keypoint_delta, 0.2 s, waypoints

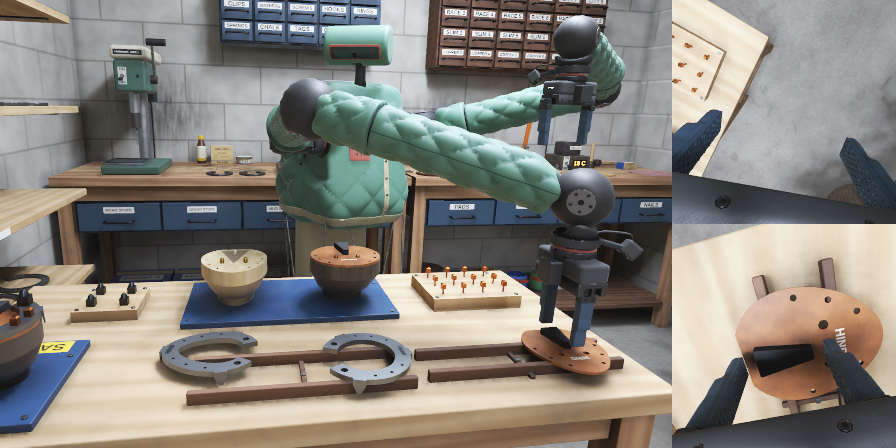R 367 331 702, 0 100 0, 16 1 -99, 70. L 498 57 1062, 0 100 0, 90 0 43, 110. Base. Camera 1198, 1 24 97, 100 -2 0

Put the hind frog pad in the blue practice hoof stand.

R499511499501500500501499500 L500500500 B500500500
